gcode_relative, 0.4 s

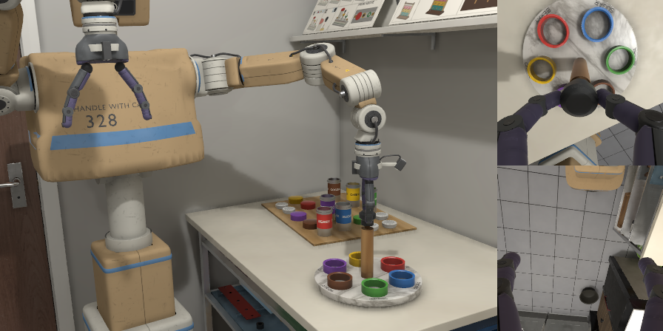R 394 -113 469, 0 0 -100, 0 100 0, 126, tips 0 -74 146, 0 74 147. L 438 472 179, 0 0 -100, 82 -57 0, 33, tips 0 24 145, 0 -25 146. Base. Camera 1365 -340 568, -86 46 -21, 48 88 -4

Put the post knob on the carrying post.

T1 G91 G1 X-1.1 Y-0.9 Z0.1
T2 G91 G1 X-0.9 Y-1.0 Z-17.0 A0.0 B0.0 C0.0 S17.5
